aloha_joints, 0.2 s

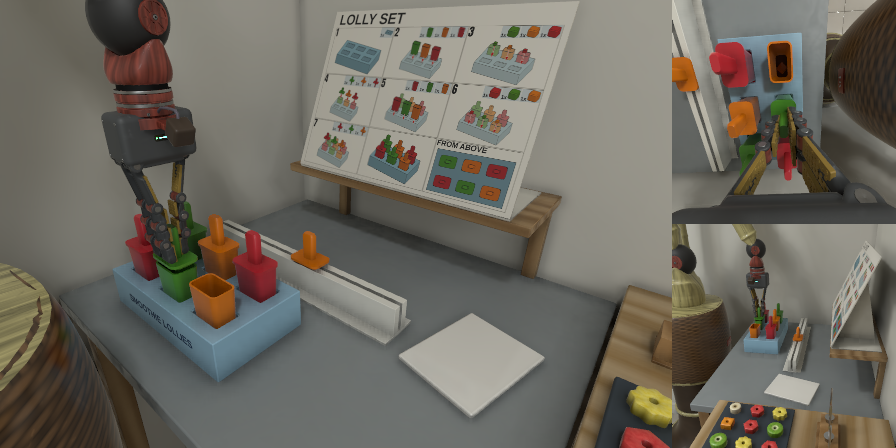R joints -6 -15 45 122 0 27 -77, 351 32 137, 0 0 -100, -99 12 0, 12. Torso joints 244. Camera 74 -431 394, 75 51 -42, 57 -82 1
[-0.100, -0.264, 0.794, 2.130, -0.003, 0.477, -1.352, 0.09, 0.244]

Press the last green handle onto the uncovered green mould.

[-0.101, -0.254, 0.810, 2.128, -0.004, 0.450, -1.352, 0.05, 0.244]
